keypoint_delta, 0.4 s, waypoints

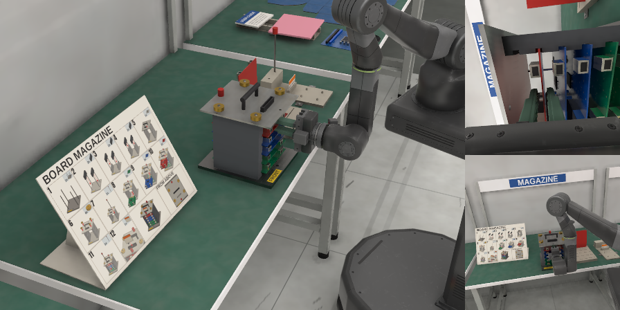R 115 958 1596, -90 0 44, 0 100 0, 13. Base. Camera 1906, 0 55 83, 100 0 0

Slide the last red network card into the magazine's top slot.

R501501499500499499500499499
